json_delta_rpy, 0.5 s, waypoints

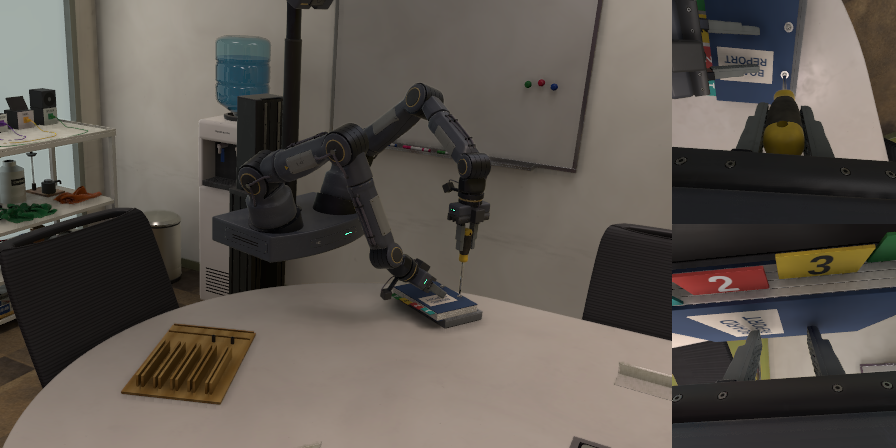R 528 30 63, 25 77 -58, -95 30 0, 46. L 584 72 203, 0 0 -100, 31 95 0, 31. Base. Camera 1500 -1588 836, -61 73 -30, 76 65 5

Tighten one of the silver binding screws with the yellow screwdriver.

{"right": {"position": {"x": -0.5, "y": -0.4, "z": -3.6}, "rotation": {"roll": -0.4, "pitch": 0.2, "yaw": 0.0}}, "left": {"position": {"x": 1.3, "y": 1.4, "z": 0.2}, "rotation": {"roll": 0.1, "pitch": 0.1, "yaw": 68.0}, "grip": 0.00}, "base": {"forward": -0.2, "left": 0.0, "turn_left": 0.0}}
